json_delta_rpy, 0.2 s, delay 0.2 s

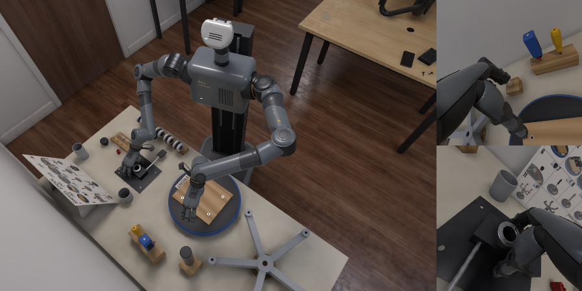R 424 -382 25, 0 0 -100, 94 -34 0, 85, tips 17 -4 124, 28 97 125, 6 97 125, -17 98 121. L 605 47 254, 0 0 -100, -100 0 0, 96, tips 17 13 122, 29 -106 123, 6 -107 125, -18 -107 121. Base. Camera 1021 329 1516, -50 -18 -84, -33 94 -1

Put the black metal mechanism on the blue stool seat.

{"right": {"grip": 0.75, "thumb": {"thumb_x": 0.1, "thumb_y": 2.2, "thumb_z": 0.1}, "index": {"index_x": -0.3, "index_y": -1.9, "index_z": 0.0}, "middle": {"middle_x": 0.0, "middle_y": -3.1, "middle_z": 0.0}, "ring": {"ring_x": 0.3, "ring_y": -3.4, "ring_z": 0.0}}}
